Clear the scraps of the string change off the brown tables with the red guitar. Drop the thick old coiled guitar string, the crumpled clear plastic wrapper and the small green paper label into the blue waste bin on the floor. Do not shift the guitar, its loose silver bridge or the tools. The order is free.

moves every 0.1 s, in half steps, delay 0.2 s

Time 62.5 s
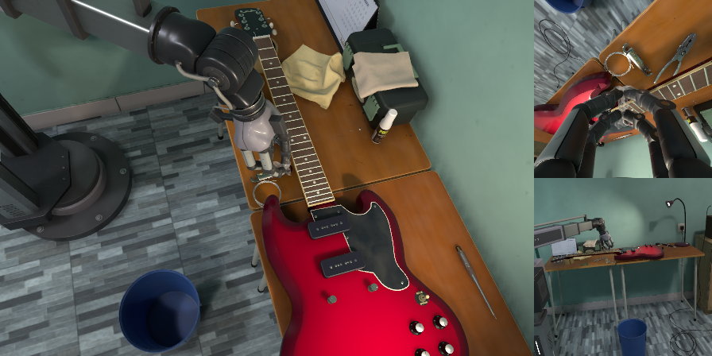C564 R514659333536592484539501592000t518493648i518509647m482506647r482491647e473603355

R398500426498520500500
R396500426500522500500
R396500426500522500500
R398500428500520500500
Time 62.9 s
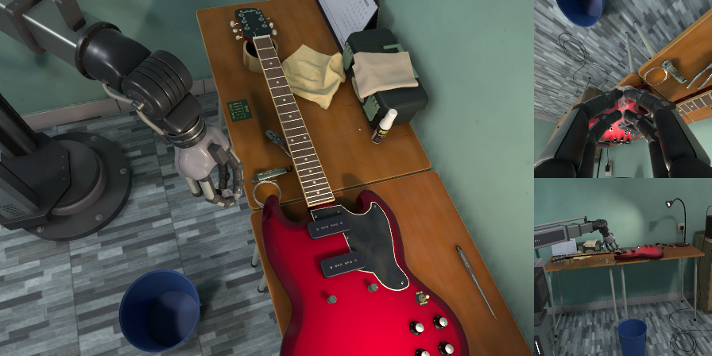C564 R492659317535591478552501585000t518493648i518509647m482506647r482491647e452603346

R400500428500520502500
R398500426500522502500
R396500424500524500500
R398502428500522500500
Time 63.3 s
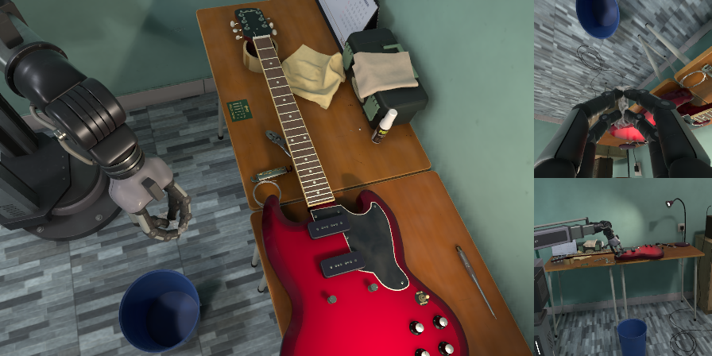C564 R469659301531591473565500576000t518493648i518509647m482506647r482491647e433603336

R414502440498520500500
R432500451498516502500
R464500473
R491500491500502500500
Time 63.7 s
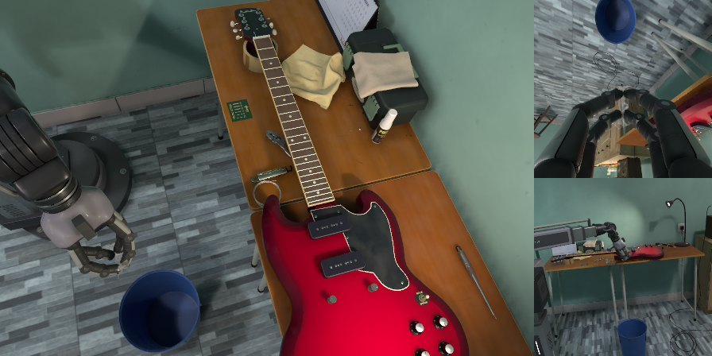C564 R449659287527591469576500565000t518493648i518509647m482506647r482491647e417603326

R500500500500502500500
hold
hold
hold
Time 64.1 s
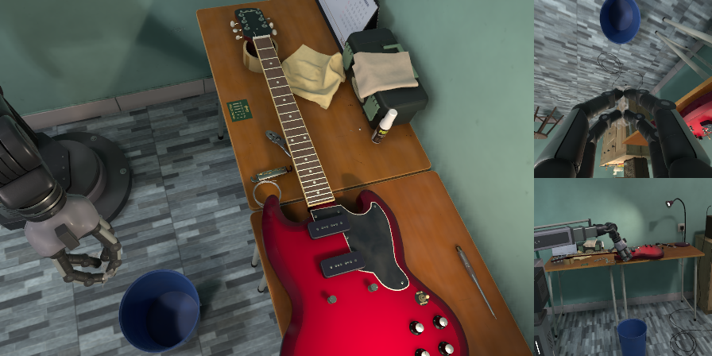C564 R446659285526591468578500563000t518493648i518509647m482506647r482491647e414603324

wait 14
R500502500
R500506500
R500512500e500514500
R500520500e500520500
